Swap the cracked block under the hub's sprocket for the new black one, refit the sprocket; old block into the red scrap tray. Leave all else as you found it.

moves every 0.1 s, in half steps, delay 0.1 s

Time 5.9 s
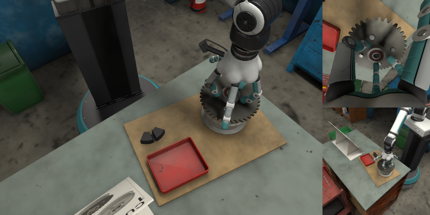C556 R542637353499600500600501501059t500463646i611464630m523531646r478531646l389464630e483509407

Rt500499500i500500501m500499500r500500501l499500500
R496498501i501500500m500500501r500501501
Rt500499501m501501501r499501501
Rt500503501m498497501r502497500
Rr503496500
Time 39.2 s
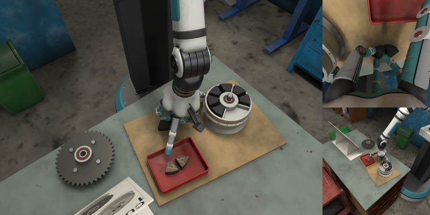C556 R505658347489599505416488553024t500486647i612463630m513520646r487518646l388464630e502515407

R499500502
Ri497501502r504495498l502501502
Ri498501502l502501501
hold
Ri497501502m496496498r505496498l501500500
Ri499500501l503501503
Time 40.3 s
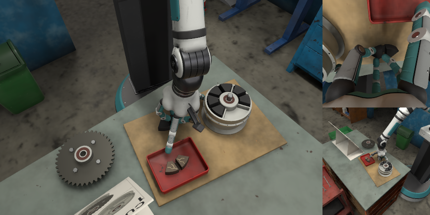C556 R505658348489599505416488553023t500485647i605466636m514519646r488517647l395466636e502515407

R498490501m495496498
R498486501i496501502r505496497
R499480502i498501502l498499498
R501474502t500506497i497501502m494495497r506495497
R500472500t500507496i496501503m494494496r506494496l499499499
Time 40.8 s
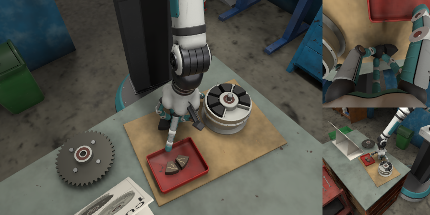C556 R504656348489599505416488553023t500486647i603467637m514519647r488517647l396467637e502513408

R499476502t500508496i495502503m493494496l499500499
R499484502i494502504m492493495r507493495l500500499
Rt500509496i494502504r508492495l501500500
R498498501t500509495i494502504m491492494r508492494
Rl499499499
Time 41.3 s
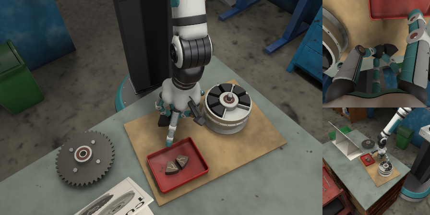C556 R505651348489599505416488553022t500486646i596469642m514519647r488517647l401468640e502511410

hold
hold
R499476502
R501448502
R506418500
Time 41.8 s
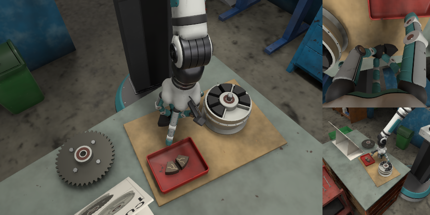C556 R505649348489599505416488553022t500487646i592470644m514519647r488517647l403468642e502510410

R517404501
R549414498499504502500i499500500m490492494r510492494l497500498
R582436496499506502500t500510494m489490493r511491493
R605466494499508502500t500509496m490492494r510492494
R612488492499510502500t500508496i498501501l497499498
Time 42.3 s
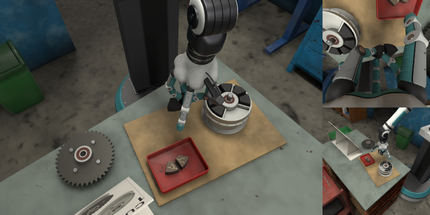C556 R515629347488599504417488555022t500487646i591470644m514519647r488517647l403469642e505500420

R615498493497510503500m489492493
R613500494496508501500m489492494
R603506495496508501500
R584514496498506501500t500510494m494492495r506491495
R549528498498504501500
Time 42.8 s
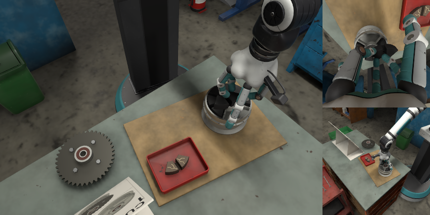C556 R545628345485599502422487562022t500487646i589471645m513519647r488517647l403469642e520506419

R516536499
R500526500m493490495r507491495
Rt500508496m493491495r507493495
R498500501499500498500
hold
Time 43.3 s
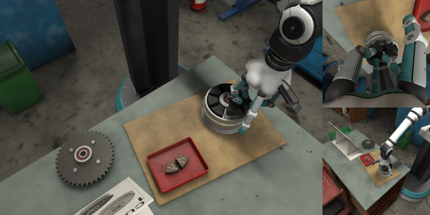C556 R552635344485599502424487563021t500488645i589471645m514519647r488515647l402469642e524511416

hold
hold
hold
Rt500505497i501500499m494494496r505497498l497499498
R494496502t500503499i505498497m495495497r504499499l495498496
Rt500503498i508497496l494498495
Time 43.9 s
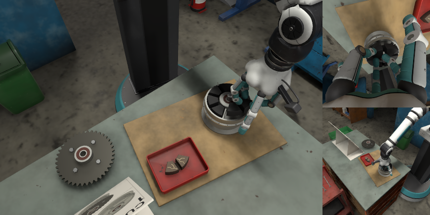C556 R552635344485599502424488563021t500487646i589471645m514519647r488515646l402468641e524512416

R496498501i509497495r505498498l494498495
hold
Ri504499497l494498495
R498498501i503499498l494498495
R499502498504502501500r505498498
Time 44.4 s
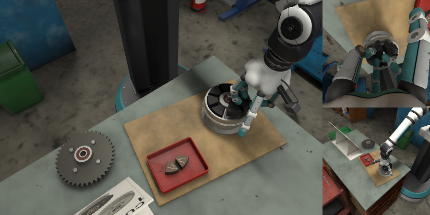C556 R552635344485599502424488563022t500487646i599468640m514519647r488516647l400468640e524511416

R501506496507504504500
R501510498t500505498m494494496r506498498
R500510500502500501500t500506497i498501502m493494495r506497497l496499497
R496506501i496501503m492493495r507497497l497499498
R495504504t500507496i495502503r507496496l498499499
